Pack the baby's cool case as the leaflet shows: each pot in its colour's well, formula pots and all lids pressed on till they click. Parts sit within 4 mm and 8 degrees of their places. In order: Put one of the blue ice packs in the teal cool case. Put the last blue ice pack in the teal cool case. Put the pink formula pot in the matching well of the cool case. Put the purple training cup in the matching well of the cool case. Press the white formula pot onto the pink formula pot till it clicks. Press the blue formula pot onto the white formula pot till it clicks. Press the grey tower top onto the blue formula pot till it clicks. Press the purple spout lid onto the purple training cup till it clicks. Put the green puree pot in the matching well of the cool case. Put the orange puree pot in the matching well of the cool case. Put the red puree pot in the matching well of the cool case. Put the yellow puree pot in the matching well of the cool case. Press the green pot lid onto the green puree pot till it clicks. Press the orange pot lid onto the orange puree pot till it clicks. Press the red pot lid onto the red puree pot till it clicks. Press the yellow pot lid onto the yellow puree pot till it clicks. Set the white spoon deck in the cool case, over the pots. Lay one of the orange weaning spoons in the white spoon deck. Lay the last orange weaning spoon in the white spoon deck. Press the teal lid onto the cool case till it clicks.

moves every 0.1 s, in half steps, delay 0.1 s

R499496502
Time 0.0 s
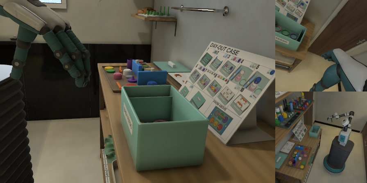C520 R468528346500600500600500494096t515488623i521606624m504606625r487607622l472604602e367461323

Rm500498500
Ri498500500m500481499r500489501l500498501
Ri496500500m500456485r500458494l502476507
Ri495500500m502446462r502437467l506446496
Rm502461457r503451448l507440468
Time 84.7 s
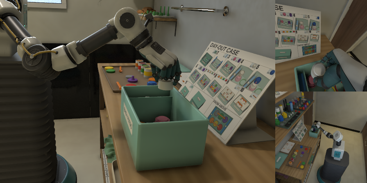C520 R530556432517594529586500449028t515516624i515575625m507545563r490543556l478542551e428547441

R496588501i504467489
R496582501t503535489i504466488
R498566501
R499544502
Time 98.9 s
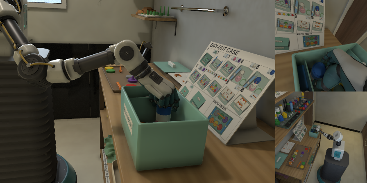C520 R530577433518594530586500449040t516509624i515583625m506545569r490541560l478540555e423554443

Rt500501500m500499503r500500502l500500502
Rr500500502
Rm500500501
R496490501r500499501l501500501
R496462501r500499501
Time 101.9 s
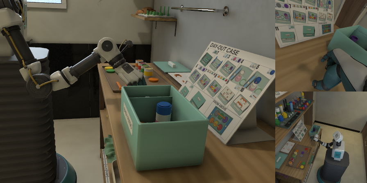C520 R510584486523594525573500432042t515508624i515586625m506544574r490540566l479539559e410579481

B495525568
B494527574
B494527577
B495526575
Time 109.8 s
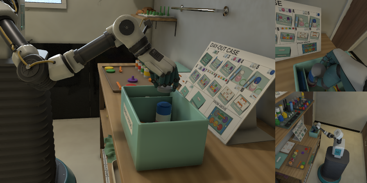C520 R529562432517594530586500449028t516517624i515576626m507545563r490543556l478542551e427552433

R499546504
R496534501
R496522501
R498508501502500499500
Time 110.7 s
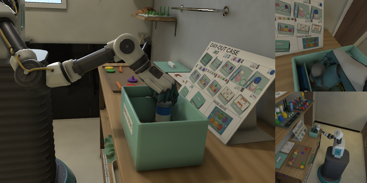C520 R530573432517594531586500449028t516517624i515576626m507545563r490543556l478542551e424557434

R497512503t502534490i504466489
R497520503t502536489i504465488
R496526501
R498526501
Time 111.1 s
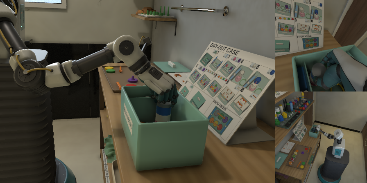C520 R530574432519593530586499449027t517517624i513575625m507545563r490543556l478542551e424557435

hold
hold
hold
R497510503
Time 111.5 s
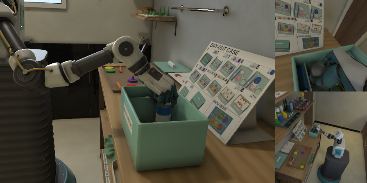C520 R530574432519593531586499450027t518517624i514575625m507545563r490543556l478542551e424557435

R499498502t500527494i505473493
R499498502499500502500t500509499i502490499
Rt500499500i500501500
Rt500497500i499503500
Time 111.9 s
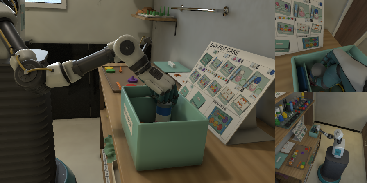C520 R530573432518594530586500450029t519516625i514575625m507545563r490543556l478542551e424557435

R497500503t500496500i499505500
Rt498494500i500508500m500499505r500498503l500498504
Rt497496500i501506500m500499506r500498506l500499503
Rt497499500i501502500m500500506r500498506l501498505
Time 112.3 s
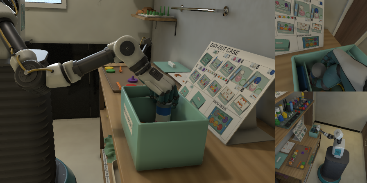C520 R530574432517594530586500449038t518510625i514582625m507544566r490542558l478541553e424557435

Rm500500506r500500502l501500503
Ri501499500m500500505r500500502l500500503
Rr500500502l500500502
hold
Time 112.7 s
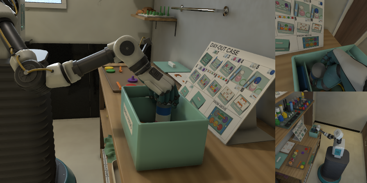C520 R530574432517594530586500449038t515510625i515583625m507544573r490541563l478540557e424557435

Rm500500501r500500502l500500501
R499490502r500500502l500500501
R499464502
R497436503
R494414510498498499500l501499501
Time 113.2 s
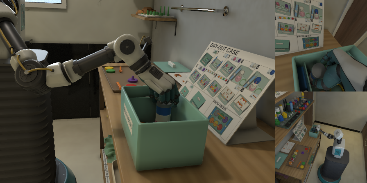C520 R530572432517594530586500449038t515510625i515583625m506544574r490541565l478540559e425557435

R491416521494494502500t500499500i500501500
R490438540486486502500
R488472555478478504500i500502500
R487492564476474503500t500499500
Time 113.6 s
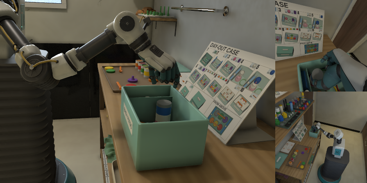C520 R529557436516595526589498454038t515510625i515583625m506544574r490541566l479539560e430553436

R485502566474472503500t500498500i500502500
R483508567474472503500
R482512571474472505500t500498500i500502500
R482518571474474505500i500501500
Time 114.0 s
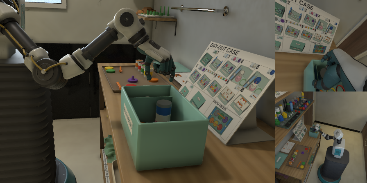C520 R526557449510599511596494472041t515508625i515585625m506544574r490541566l479539560e433558448

R484524569474474503500t500498500i500501500
R482530569474474503500i500501500
R482534569474474503500i500502500
R482538569474474503500t500499500
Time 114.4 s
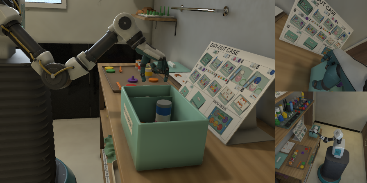C520 R523563463506600494599493492044t515506625i515587625m506544574r490541566l479539560e432564464

R484542569474474505500t500498500i500502500
R483546567476474504500i500501500
R484544562478476502500i500501500
R483542552480480501500
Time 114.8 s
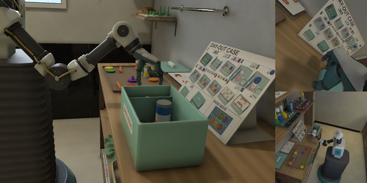C520 R520572476506597477599496512046t515505625i515589625m506544574r490541566l479539560e428569481

R488530541484484502500
R494516522
hold
hold
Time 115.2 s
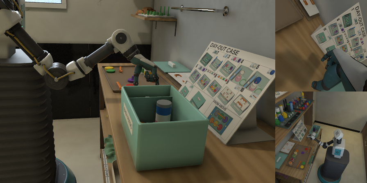C520 R518579484508594467597500524047t515505625i515589625m506544574r490541566l479539560e423572490

hold
hold
R497496503 B499500507
B497500521
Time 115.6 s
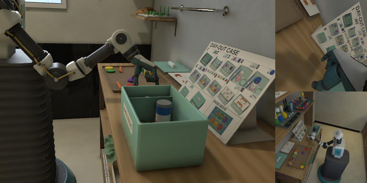C520 R518579484508594467597500524047t515505625i515589625m506544574r490541566l479539560e423572490

B494501536
B492501549
B490501560
B489501569
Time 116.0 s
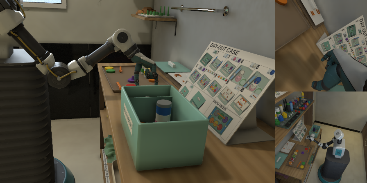C520 R518579499511594468595500532047t515505625i515589625m506544574r490541566l479539560e423572496

B488501574
B488501575
B488501574
B489501568
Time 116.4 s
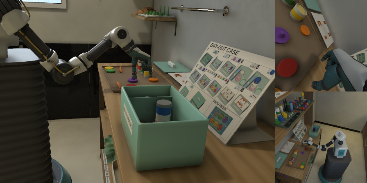C520 R514579532517594471586500552047t515505625i515589625m506544574r490541566l479539560e422572510

B490501560
B492501550
B495500537
B497500521
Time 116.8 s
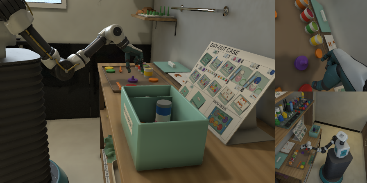C520 R505579559522594474575500566047t515505625i515589625m506544574r490541566l479539560e419572521

hold
hold
hold
hold
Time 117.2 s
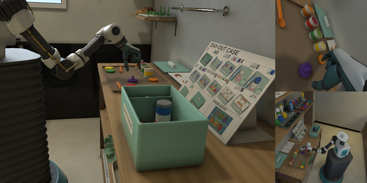C520 R503579565523594475572500569047t515505625i515589625m506544574r490541566l479539560e418572523

R495522504
R493550506
R495562504
R496556501499498498500
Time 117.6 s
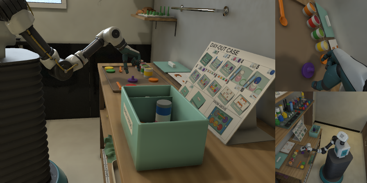C520 R503584565523594475573500569047t515505625i515589625m506544574r490541566l479539560e416573522

R498542499
R498530499
R498512501
hold
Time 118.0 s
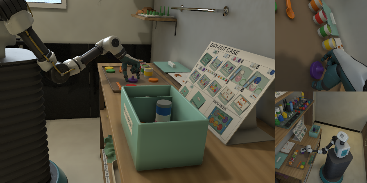C520 R503594565524594475572500569047t515505625i515589625m506544574r490541566l479539560e413576519

hold
Rt500504500i500494500
Rt500510500i500488500
Rt500510500i500488500
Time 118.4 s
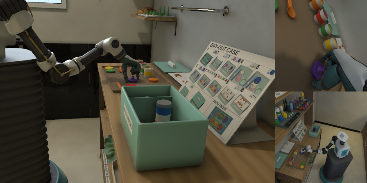C520 R503595566524594475572500569043t515507625i515585625m506544574r490541566l479539560e413576519

Rt500510500i500489500
Rt500500499i500498500
Rt500507499i501492499m500500498r500500499l500501498
Rt501514499i502486498m500500497r500500497l500500497
Rt501517498i502484497m500500497l501500497
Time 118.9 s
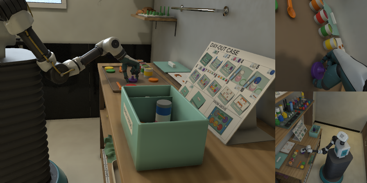C520 R503595566524594475572500569034t515512624i515578625m506544574r490540566l479539559e413576519

Rt501519498i501482497m500500497r500500497l501500497
Rt501519497m500500497r500500497
Ri502482497m500500497r500500497l500500498
Rm500500497r500500497l500500498
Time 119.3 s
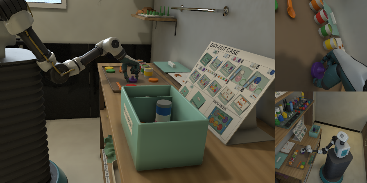C520 R503595566524594475572500569031t515514624i514576625m507544570r490540562l479539555e413576519

hold
Rm500500497r500501497l500501498
hold
R498498501m500500497
Rm500501498r499501499l500501499
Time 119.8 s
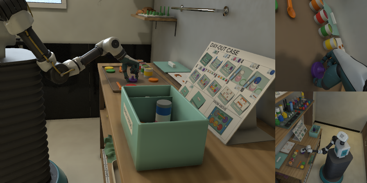C520 R503595566524594475572500569031t515514624i515576625m507544564r490541557l479540552e413576519

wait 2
R498482501r500501499l500501499
R501468498
R511454487500494500500
R523450471500488500500
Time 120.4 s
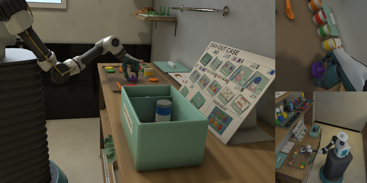C520 R503592565524594475572500570031t515514624i515576625m507545563r490542556l478542551e414575520

R542446449500480500500
R556446433500474500500
R562444425500472500500
R562444425500472500500
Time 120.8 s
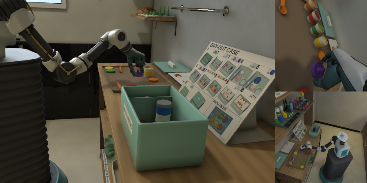C520 R511583556527594478562500578031t515514624i515576625m507545563r490542556l478542551e426573509

R561444427500472500500
R561444427502470499500
R562444425502470499500
R560446425501470502500
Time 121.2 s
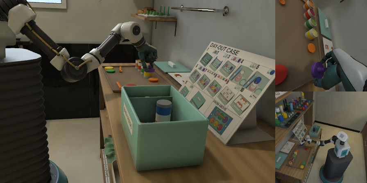C520 R525572541531594484544500590031t515514624i515576625m507545563r490542556l478542551e442563489

R561446427500472500500
R557448430502472499500t502517498r500501500
R547458444502478499500
R534466457502484499500
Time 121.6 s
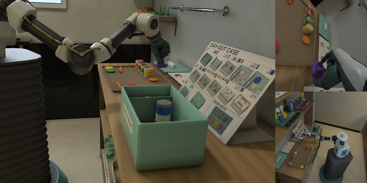C520 R538562526533594491525500597031t515514624i515576625m507545563r490543556l478542551e453549476

R516480477500490500500
hold
hold
hold
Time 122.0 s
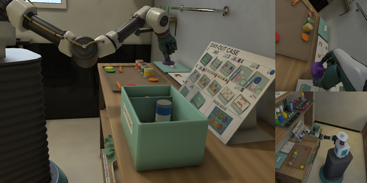C520 R543558520534594494517500599031t516514624i515576625m507545563r490543556l478542551e456542475

B500499497
B501495487
B502489472
B503483457
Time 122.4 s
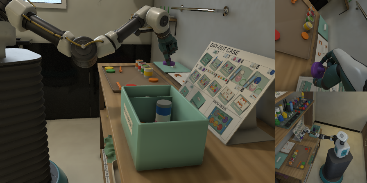C520 R544557514534594493520500598031t516514624i515576625m507545563r490543556l478542551e456543472

R501498496 B503478445
B503474436
B503472428
B503471426
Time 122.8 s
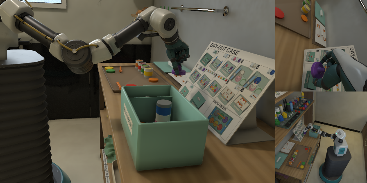C520 R549558474532594488536500593032t516514624i515576625m507545563r490543556l478542551e455542450

B503471425
B503473429
B503476436
B502479446
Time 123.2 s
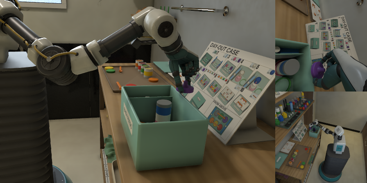C520 R544558424529594482555500584032t516514624i515576625m507545563r490543556l478542551e447543421

B502484459
B502490474
B501495488
hold
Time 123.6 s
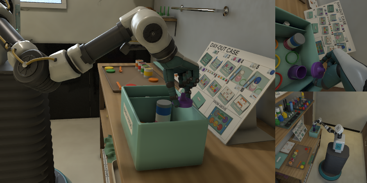C520 R538558400527594479563500577032t516514624i515576625m507545563r490543556l478542551e440543404

hold
hold
hold
R492520494505500496500
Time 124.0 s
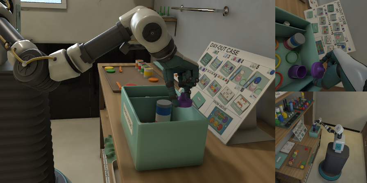C520 R537558401527594478563500577032t516514624i515576625m507545563r490543556l478542551e440543404

R487546491510500491500
R487566489511500489500
R490568494511500489500
R493560498510500491500
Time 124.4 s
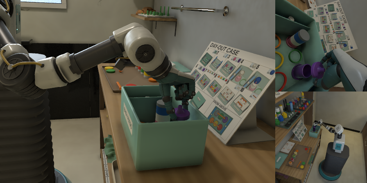C520 R536568399532593484563491577032t516514624i515576625m507545563r490543556l478542551e433545398

R496544499509500493500
R498526501
R499512502
R499504502
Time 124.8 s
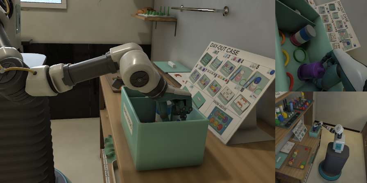C520 R536577399536593489563485577033t516513625i515577625m507545563r490543556l478542551e428548396

R499500502
R499498504
R500496506
R500496506
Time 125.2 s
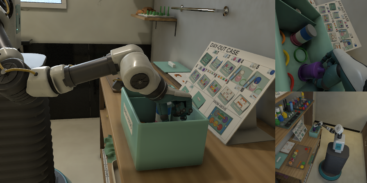C520 R536578399536593489563485577033t516513625i515577626m507545563r490543556l478542551e428548397

R500496506
R500498506495500504500
R499500504490500509500
R499500502485500513500
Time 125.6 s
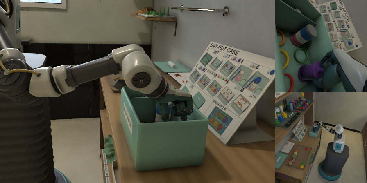C520 R537578400534593487563488577033t516512625i515577626m507545563r490543556l478542551e429549398

R499500502485500513500
R497498503489500507500
R496496501
hold
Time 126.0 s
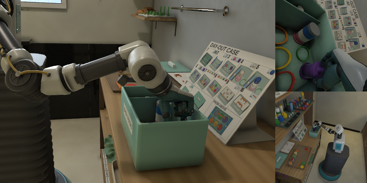C520 R537579400527594479563499577033t516512625i515577626m507545563r490543556l478542551e434550403

hold
hold
hold
hold
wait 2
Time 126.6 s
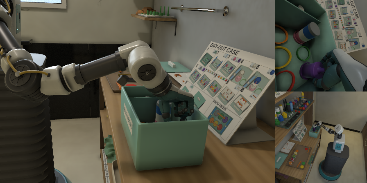C520 R537579399527594479563499577033t516512625i515577626m507545563r490543556l478542551e434550403

R498504501t501529494i503472493l500500501
R496514499t502538490i504464488
R496520501t502539489i504463487
R496526501t504540489i506462487l501500500
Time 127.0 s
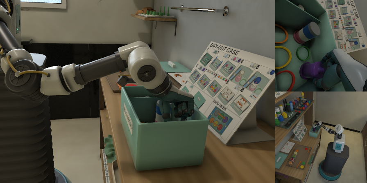C520 R537580399528594479563498577033t515513625i514577625m507545563r490543556l478542551e433550403

R498526499t505539489
hold
hold
R496520501499500504500t508538490
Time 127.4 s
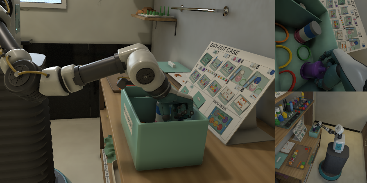C520 R537581399529593479563498577031t511514624i525576626m507545563r490543556l478542551e433550404

hold
R494518502
Rt513536490i493467488
hold
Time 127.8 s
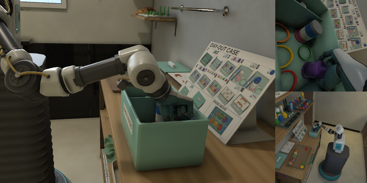C520 R537582399528594479563498577027t505517623i528572625m507545563r490543556l478542551e433551404

Rt516536490i488468488
R494506502t518536489i483470488
R494500500t514528494i483477492
Rt504510499i497488497
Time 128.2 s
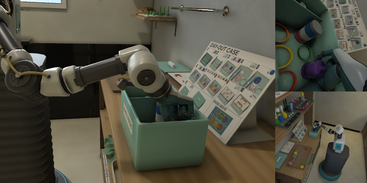C520 R537582399528594479563499577026t505517623i530572625m507545563r490543556l478542551e433551404

Rt496502499i518496499
Rt495500499i514498499
Rt498497500i508501500
Rt505489501i496513502m500499505r500498503l501498502
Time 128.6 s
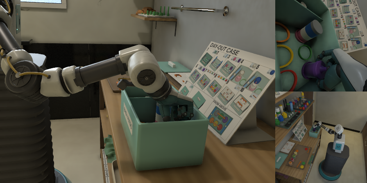C520 R537582399527594479563499577029t505515623i536572625m507545563r490543556l478542551e433551404

Rt509489501i485517501m500498507r500499503l500499503
Rt511490501i484510500m500498505r500498506l500498505
Rt509494500i487501499m500498506r500499504l500499504
Rt504500500m500499506
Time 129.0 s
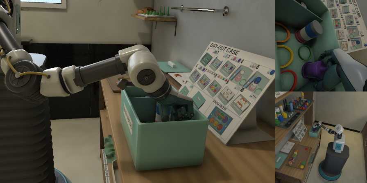C520 R537582399527594479563499577045t513505624i524588626m507543568r490542560l478540554e433551404

Rt499504500i495499499m500500505r500500502l500500502
R499502502m499501506r500500502
Ri497500500m499502506r500500502l500500502
Rm499502507r500500502
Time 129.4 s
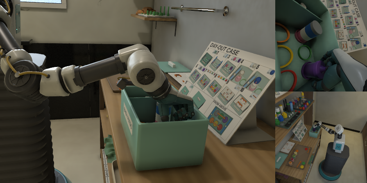C520 R537581399528594479563499577042t516506624i516586625m506541571r490541564l478540558e433551404

Rm500503507l501500501
Rt500501500m500504507r500499501
hold
hold
